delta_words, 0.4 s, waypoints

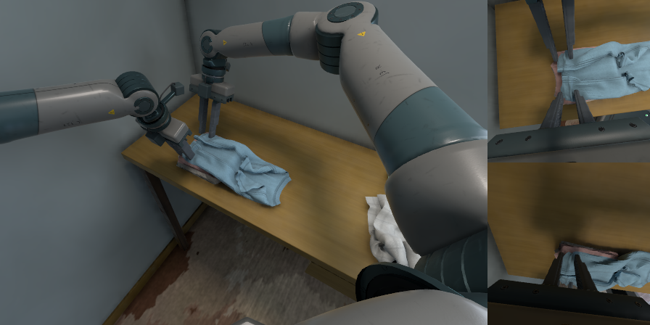R -118 519 583, -18 94 -28, 86 1 -51, 28. L -174 519 489, 16 95 27, 86 0 -51, 28. Base. Head -24 49. Camera 1418, 0 76 66, 100 0 0

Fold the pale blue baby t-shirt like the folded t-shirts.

R left 2 up 27 away 7 tipaway 0 L left 8 up 27 near 2 B500500500 E501500
